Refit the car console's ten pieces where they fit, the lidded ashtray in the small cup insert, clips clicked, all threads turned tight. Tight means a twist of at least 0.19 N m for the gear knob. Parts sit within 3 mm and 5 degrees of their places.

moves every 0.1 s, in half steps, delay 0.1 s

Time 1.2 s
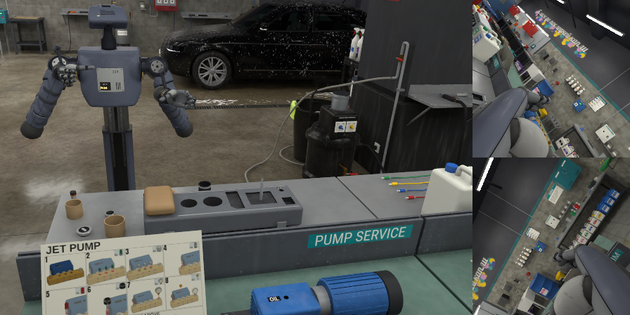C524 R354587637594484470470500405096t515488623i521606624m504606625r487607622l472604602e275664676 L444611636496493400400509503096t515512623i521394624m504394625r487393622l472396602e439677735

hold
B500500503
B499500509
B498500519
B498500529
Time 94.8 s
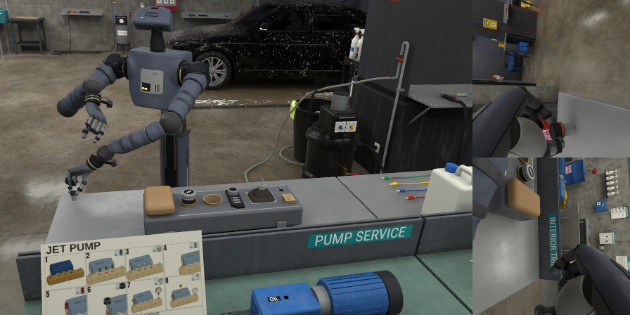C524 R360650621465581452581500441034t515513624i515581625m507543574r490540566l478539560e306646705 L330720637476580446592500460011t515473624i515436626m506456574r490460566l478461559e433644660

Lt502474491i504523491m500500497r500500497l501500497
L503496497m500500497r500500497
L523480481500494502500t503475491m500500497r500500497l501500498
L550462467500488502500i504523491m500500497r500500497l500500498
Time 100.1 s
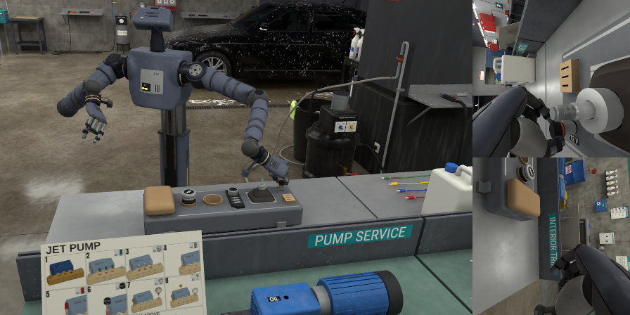C524 R360650621465581452581500442034t515513624i515581625m507543574r490540566l478539560e306646705 L555694629531579553414499551010t517471624i516437625m506455563r490457556l478458551e528624690

L500514500
L500514500e497498495
L500510500
L500510500
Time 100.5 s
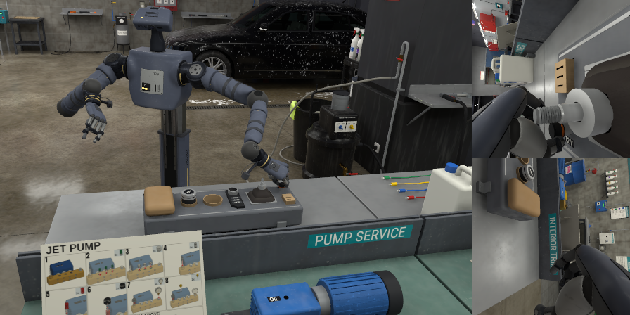C524 R360650621465581452581500442034t515513624i515581625m507543574r490540566l478539560e306646705 L555696629531579553414500551010t516471624i516437625m506455563r490457556l478458551e527624690

L500514500
L498514500
hold
hold
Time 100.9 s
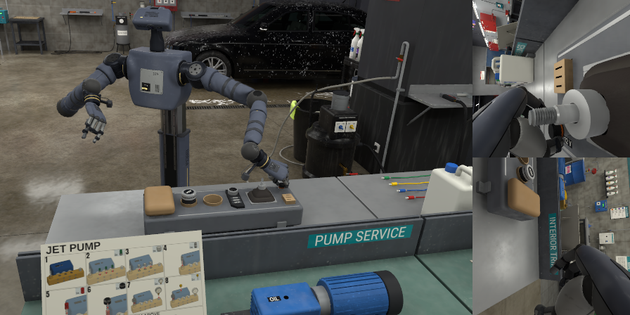C524 R360650621465581452581500442034t515513624i515581625m507543574r490540566l478539560e306646705 L555697629531579553414500551010t516471624i516437625m506455563r490457556l478458551e527624689

hold
L500506502t503481494i502518494
L500506502t501493498i501506498
L500502502t500501500i500499500
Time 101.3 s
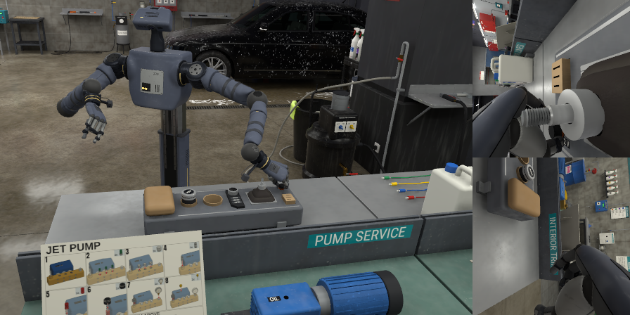C524 R360650621465581452581500441034t515513624i515581625m507543574r490540566l478539560e306646705 L555698629531579553414500551010t516471624i516436625m506455563r490457556l478458551e527625689

L500496502t500502500i500498500
L498480501501496502500t500503500i500498500
L496466501503490505500t500504500i500497500
L485466502505470512500t500506500i500493500m500501505r500502504l500501504
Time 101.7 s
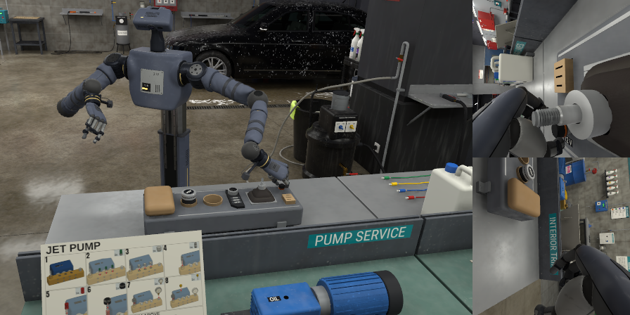C524 R361650621465581452581500442034t515513624i515581625m507543574r490540566l478539560e306646705 L554695629529579554413498549015t515474624i516433625m506455563r490457556l478458551e527624689

L476480504506452516500i500494500m500501506r500501503l500501503
L477498502506458516500m500500506r500502506l501502506
L485512500505472512500i499499500m500500506r500501504l501501503
L495520503503486505500m500500505r500500504l500500503
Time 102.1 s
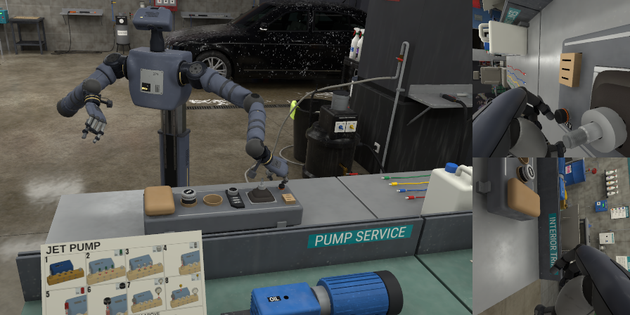C524 R360650621465581452581500441034t515513624i515581625m507543574r490540566l478539560e306646705 L549692630504578562404487523023t515479624i516427625m506456569r490459561l478460556e523626684

L500526502r500500502l500500502
L498542501500500500500m500500502r500500502
L496558499r500500502l501500501
L496560499r500500502l501500501
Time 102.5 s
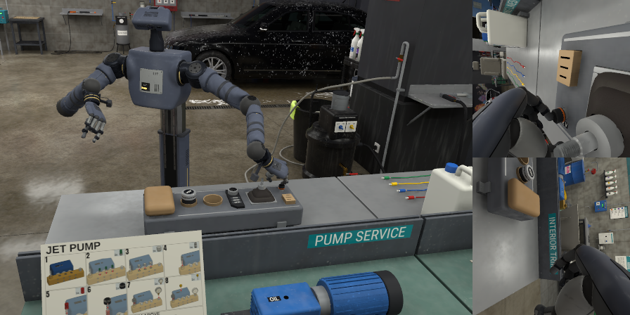C524 R359649622466581452581499442034t515513624i515581625m507543574r490540566l478539560e306646705 L549694630502578562402489517022t515479624i514428624m506456574r490459564l478461558e520629681

Li502498502r500501501
Lr500501501
Li502498503
L497536497t499506501i502491503
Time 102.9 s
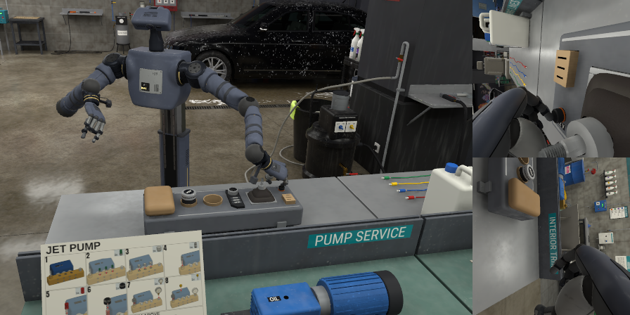C524 R359650622466581452581500442034t515513624i515581625m507543574r490540566l478539560e306646705 L549696630504578562402491517022t515479624i514429624m507456574r490460566l479461559e518630680

L490492489500508506500t499513500i503480502
L483444479498514501500t500512500i504478501
L467410469494524500500
L434404469491536504500i499500499
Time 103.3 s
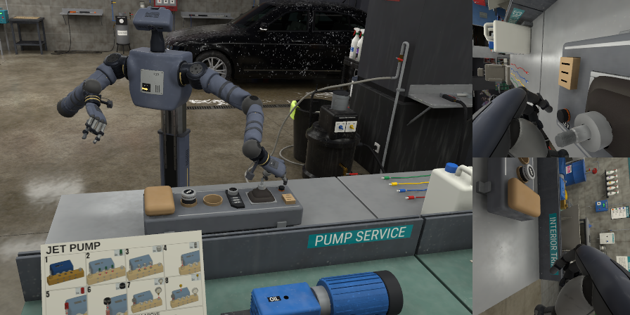C524 R361650620465581452581500442034t515513624i515581625m507543574r490540566l478539560e306646705 L547689626508579561404491525043t515491624i517409626m506456574r490460566l479461559e521628682

L405416476489546503500i497506499
L393434481489550503500
L389454482490554508500
L388466486489558510500e510482511
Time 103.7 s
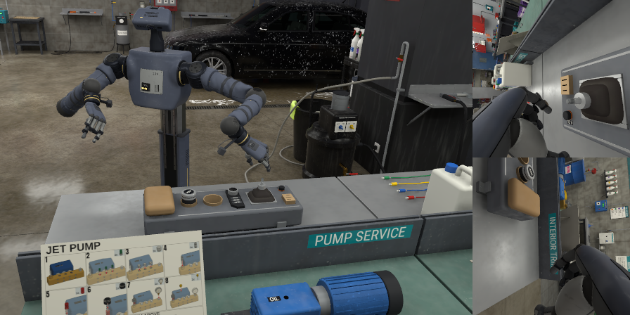C524 R360649622465581452581500441034t515513624i515581625m507543574r490540566l478539560e306646705 L526672621526584548418492557043t515493624i515413625m506456574r490460566l479461559e525621686

L385474491489560510500e508482508
L379478498491562512500
L376484502490564514500
L378492502492566516500
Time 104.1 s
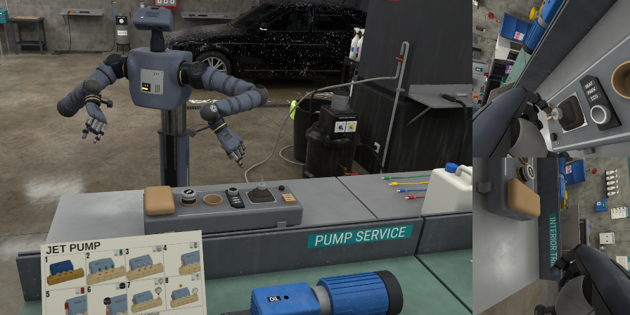C524 R360650621465581452581500441034t515513624i515581625m507543574r490540566l478539560e306646705 L498666619537590523459493591043t515493624i515413625m506456574r490460566l479461559e527618688

L382500503494568517500
L384504504496568517500
L383510507498568518500
L380514509499570518500
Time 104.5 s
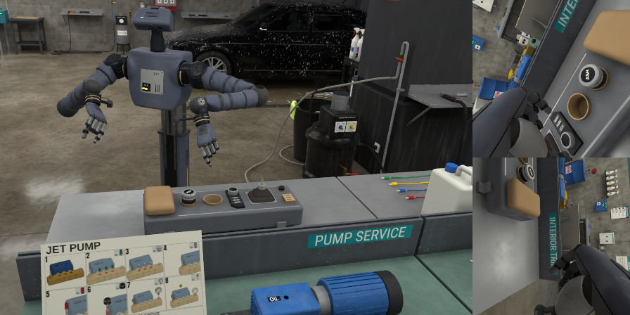C524 R361650621465581452581500442034t515513624i515581625m507543574r490540566l478539560e306646705 L476666619534594504503495600043t515493624i515413625m506456574r490460566l479461559e527618688

L382520509501570519500
L384526510504568517500
L387534513506566518500e476522473
L389542515508564517500
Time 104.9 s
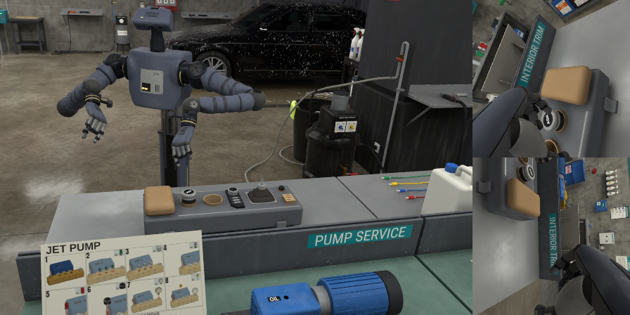C524 R360650621465581452581500441034t515513624i515581625m507543574r490540566l478539560e306646705 L450671621520598492553496585043t515493624i515413625m506456574r490460566l479461559e525622685

L393550516509562515500
L398558520509560513500
L407570524510558511500
L417580526510554511500
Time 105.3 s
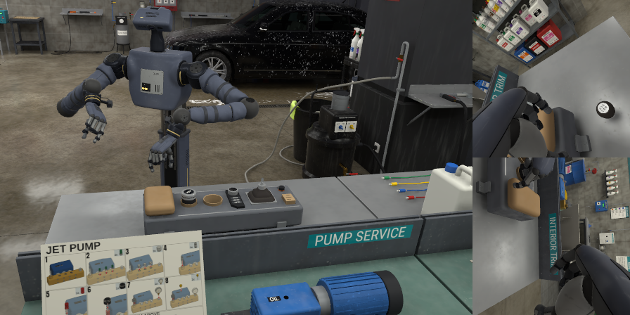C524 R360650621465581452581500441034t515513624i515581625m507543574r490540566l478539560e306646705 L427682626507599492585498552043t515493624i515413625m506456574r490460566l479461559e517630678

L433590528510550509500
L451596531511544507500
L470586530507534504500
L485568525503526503500
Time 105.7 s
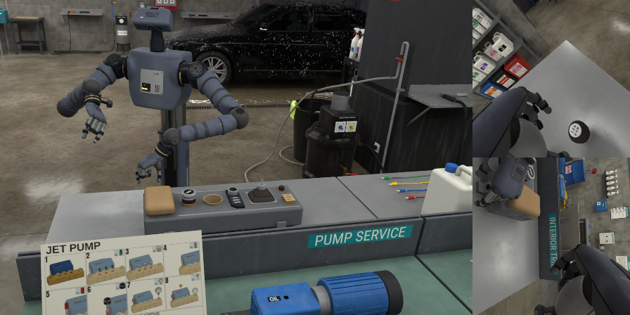C524 R360650621465581452581500441034t515513624i515581625m507543574r490540566l478539560e306646705 L413702632500600499598500519043t515493624i515413625m506456574r490460566l479461559e506640673

L495538513502514500500
hold
L502500500500500500500
hold
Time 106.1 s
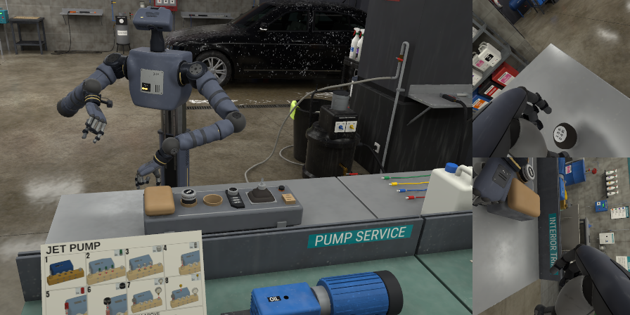C524 R360650621465581452581500442034t515513624i515581625m507543574r490540566l478539560e306646705 L412709635500600501600500510043t515493624i515413625m506456574r490460566l479461559e503644673

L500502500t500496500i501505500
L501516496t500495500
L501530494i500505500
L501536496498500500500t500496500i500505500
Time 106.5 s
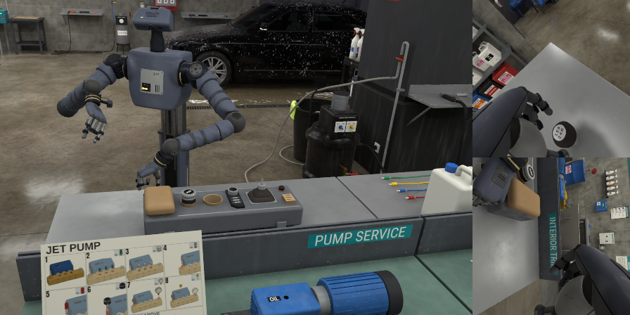C524 R360650621465581452581500442034t515513624i515581625m507543574r490540566l478539560e306646705 L412711634500600501599500510037t515489624i516418625m506456574r490460566l479461559e503645673

L500536500t500497500i500505500
L500526500t500496500i500505500
L500518500t500496500i500505500
Lt500496500i500505500
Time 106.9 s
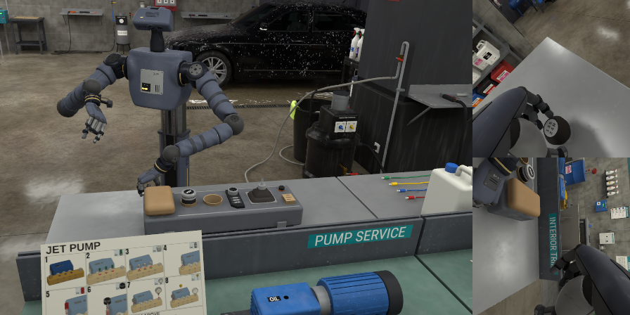C524 R360650621465581452581500441034t515513624i515581625m507543574r490540566l478539560e306646705 L412718634500600500599500510030t515485624i515424625m506456574r490460566l479461559e501648673

L500502500t500496500i500504500
Lt500496500i500499500
Lt499500500i500501500
Lt500491499i501511498m500500499r500500499l500500499
Lt501482496i502521495m500500497r500500497l500500497
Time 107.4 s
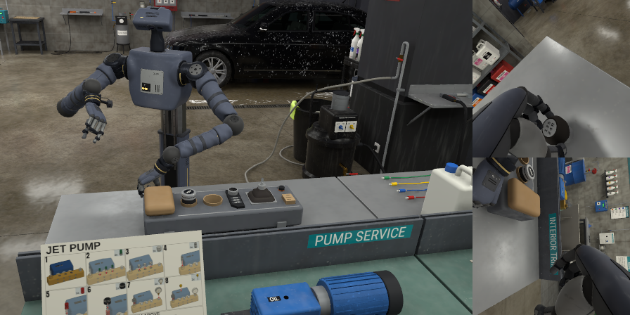C524 R360650621465581452581500442034t515513624i515581625m507543574r490540566l478539560e306646705 L412719634500600500599500510026t515482624i515425625m506456574r490460566l479461559e501648673

Lt502475494i503525493
Lm500500497r500500497l501499497
L500492500500498500500t502474493i503525492m500500497r500500497e503490497
L501462494500490500500t503474493m500500497l501499498
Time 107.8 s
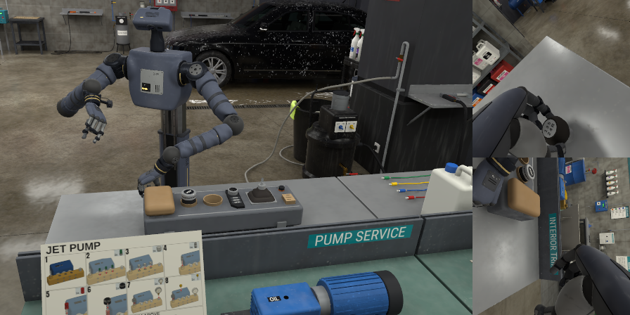C524 R360650621465581452581500442034t515513624i515581625m507543574r490540566l478539560e306646705 L412719634500600500599500510023t515480624i516429625m507456570r490460562l479460556e501648673

L504428484500478500500m500500497r500500497l500500498
L514402479500464500500
L527388476500452500500i504525493m500500497r500499497l500500498
L542388473500442500500
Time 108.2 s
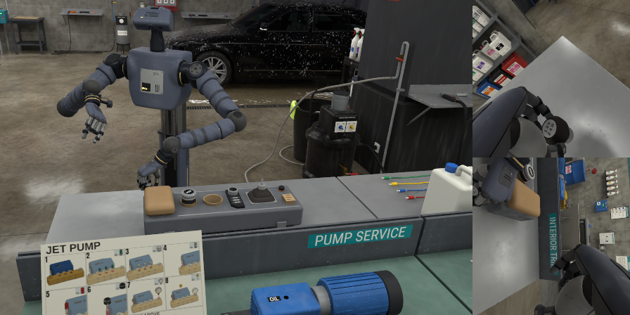C524 R360650621465581452581500442034t515513624i515581625m507543574r490540566l478539560e306646705 L413705631500600500597500526023t515480624i514429625m507456567r490460560l479460554e505642673

L554396472502436500500t502474493m500500497r500499498l500499498
L568406470502432500500
L578414470500428500500
L585426472500426500500m500499499r500499499
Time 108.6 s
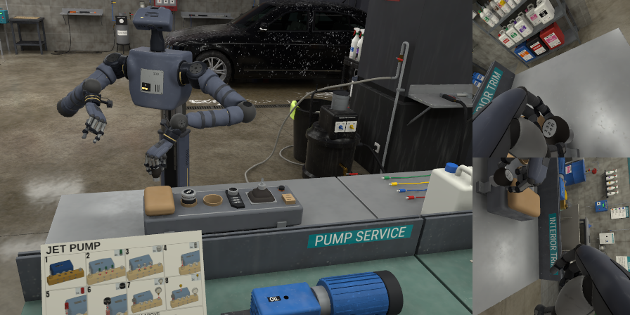C524 R360650621465581452581500442034t515513624i515581625m507543574r490540566l478539560e306646705 L425682624500600500574500567022t515480624i515428625m507456564r490459557l478459551e515632677

L592436472502424500500
L598448473502424500500
L599456476500426498500i504526492r499498499
L600464478500426498500
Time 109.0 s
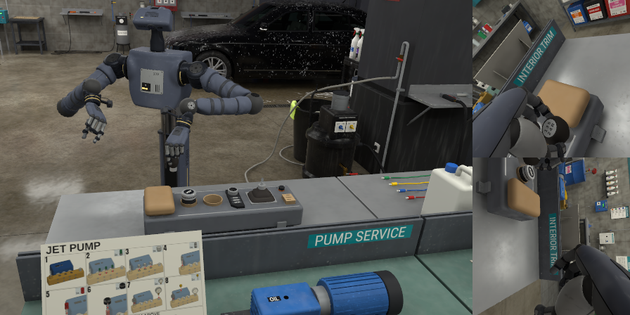C524 R360650621465581452581500442034t515513624i515581625m507543574r490540566l478539560e306646705 L445668618499600500527500596023t515480624i515428625m507455563r490458556l478459551e522625682

L602470478500424500500e512476511
L606476479502424500500e510476509
L608480480502424499500
L610486482502424499500
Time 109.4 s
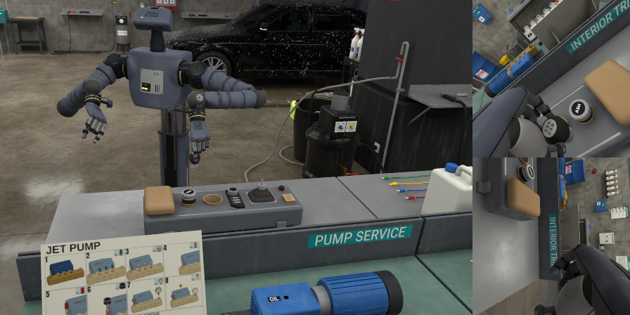C524 R360650621465581452581500441034t515513624i515581625m507543574r490540566l478539560e306646705 L468661613499600500471500596023t515480624i516428625m507455563r490457556l478459551e526619686

L611492485500426498500
L615496486500426498500
L619500487502426500500
L620506491502430500500
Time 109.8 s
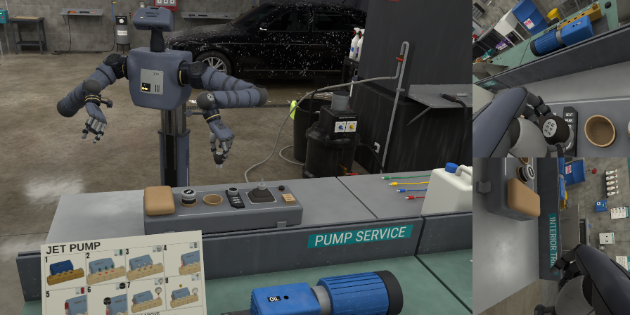C524 R360650621465581452581500442034t515513624i515581625m507543574r490540566l478539560e306646705 L492658609500600500424500565023t515480624i516428625m507455563r489457556l478459551e527618687

L621514495500434498500
L621520502500438498500
L613526508500444498500
L588530518500456498500
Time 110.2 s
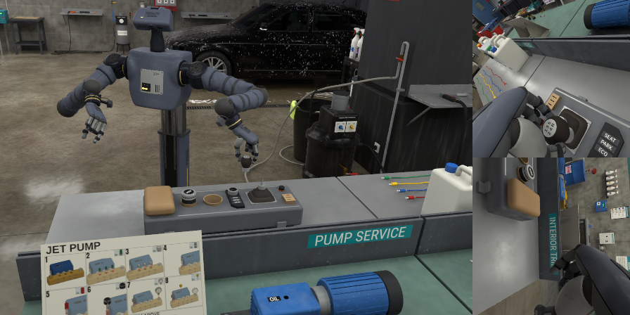C524 R360650621465581452581500442034t515513624i515581625m507543574r490540566l478539560e306646705 L522662608499600500401499514023t515480624i516428625m507455563r489457556l478459551e527618687

L559532527500470500500
L530520520500484500500
hold
hold
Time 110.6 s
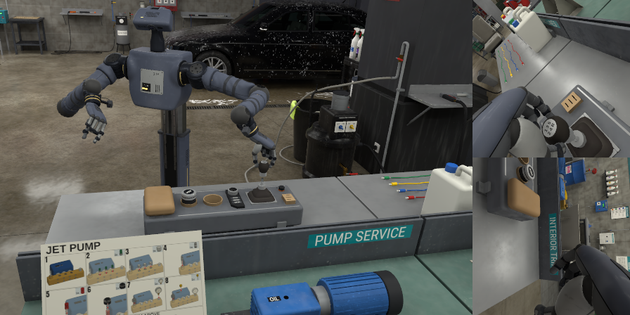C524 R361650621465581452581500442034t515513624i515581625m507543574r490540566l478539560e306646705 L533667612499600500400499495023t515480624i516428625m507455563r489457556l478459551e528618689

hold
hold
hold
L498504501500500498500
